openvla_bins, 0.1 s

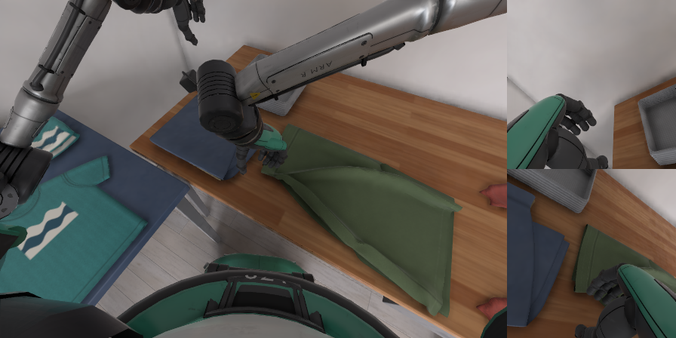R 0 -13 424, -13 65 75, 73 -45 52, 45, tips 15 17 124, 21 77 125, 4 77 126, -12 77 122, -27 79 109. L -137 -340 446, 10 11 99, -20 98 -9, 45, tips 15 -17 124, 21 -77 125, 4 -77 125, -12 -77 122, -28 -79 110. Base. Head 6 52. Camera 1263, -1 -51 -86

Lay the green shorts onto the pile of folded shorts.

137 123 129 138 139 128 119 128 128 128 128 128 128 128 128 128 128 128 128 128 128 128 128 128 128 128 128 128 120 128 128 128 128 128 128 128 128 128 128 128 128 128 128 128 128 128 128 128 128
